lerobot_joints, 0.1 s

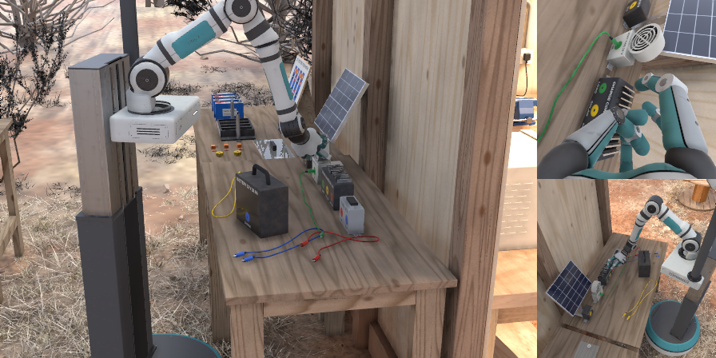R joints -12 48 115 106 47 -86, 554 289 173, 23 77 -59, 97 -11 23, 46, tips 0 31 92, 33 -11 146, 20 28 147, -16 22 108, 17 5 108. Torso joints 872. Base. Camera 759 -2027 897, -15 93 -33, 99 16 -1
{"j1.pos": -12.3, "j2.pos": 47.6, "j3.pos": 115.3, "j4.pos": 106.0, "j5.pos": 47.3, "j6.pos": -86.5, "grip.pos": 29, "thumb_x.pos": 0.0, "thumb_y.pos": 31.5, "thumb_z.pos": 92.0, "index_x.pos": 32.5, "index_y.pos": -10.9, "index_z.pos": 146.4, "middle_x.pos": 20.2, "middle_y.pos": 28.0, "middle_z.pos": 146.7, "ring_x.pos": -16.1, "ring_y.pos": 21.7, "ring_z.pos": 107.9, "little_x.pos": 17.0, "little_y.pos": 4.5, "little_z.pos": 107.6, "t1.pos": 872.0, "forward.pos": 0.0, "left.pos": 0.0, "turn_left.pos": 0.0}

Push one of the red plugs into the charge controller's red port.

{"j1.pos": -12.4, "j2.pos": 47.6, "j3.pos": 115.4, "j4.pos": 106.2, "j5.pos": 47.2, "j6.pos": -86.6, "grip.pos": 28, "thumb_x.pos": 0.0, "thumb_y.pos": 27.9, "thumb_z.pos": 100.7, "index_x.pos": 32.6, "index_y.pos": -10.9, "index_z.pos": 146.3, "middle_x.pos": 20.9, "middle_y.pos": 28.7, "middle_z.pos": 147.1, "ring_x.pos": -16.1, "ring_y.pos": 21.8, "ring_z.pos": 107.9, "little_x.pos": 20.6, "little_y.pos": 6.2, "little_z.pos": 95.6, "t1.pos": 872.0, "forward.pos": 21.5, "left.pos": -39.8, "turn_left.pos": 0.0}
